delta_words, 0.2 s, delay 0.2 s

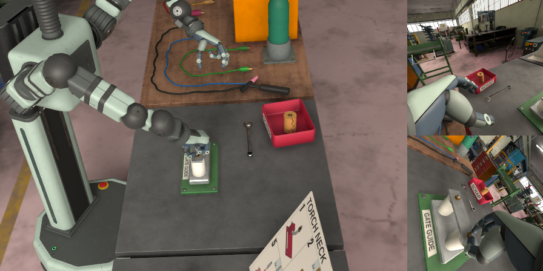R -111 1153 1266, 0 100 0, 88 -1 48, 2, tips 14 28 90, 16 48 92, 6 37 55, -9 35 49. L -62 1058 1583, -4 77 -64, -100 -1 6, 60, tips 13 -3 104, 20 -75 106, 5 -76 106, -9 -34 55. Base. Camera 1247, -5 65 76, 100 8 0

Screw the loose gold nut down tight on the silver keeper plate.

R left 1 down 3 cw 13 close 2t504520487i504481486m500500500r500500499 L right 0 tipaway 0 open 1t500500500i500500500m500500500r500500500 B500500500
